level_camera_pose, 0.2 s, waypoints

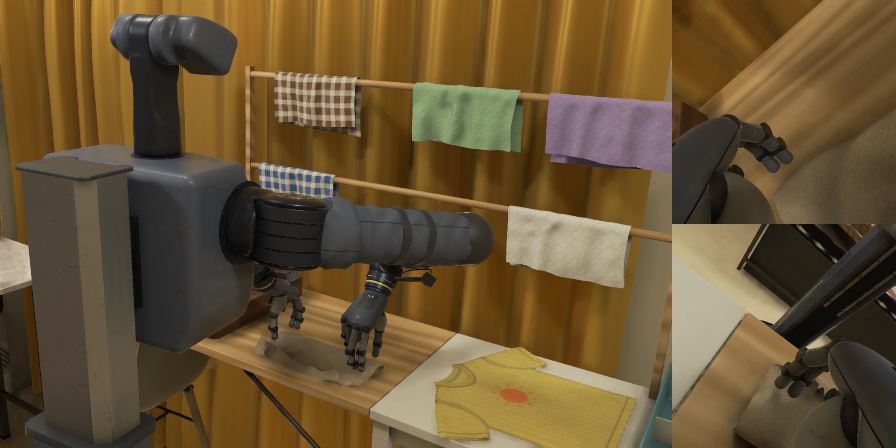R 88 647 1237, 0 100 0, -55 0 -83, 53, tips 15 13 124, 23 81 125, 6 81 125, -10 40 66, -22 39 60. L -93 646 1366, 0 100 0, -56 0 -83, 56, tips 15 -11 124, 23 -82 125, 6 -83 125, -10 -40 66, -21 -39 60. Base. Camera 680, 1 28 96, 100 -4 0
R522662559500600500445500417053t500500500i500500500m500500500r500500500l500500500 L477662592500600500444500417056t500500500i500500500m500500500r500500500l500500500 B500500500

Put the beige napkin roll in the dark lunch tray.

R522665559500600500444500417054i500501500m500500501 L477665592500600500444500417056r499500500
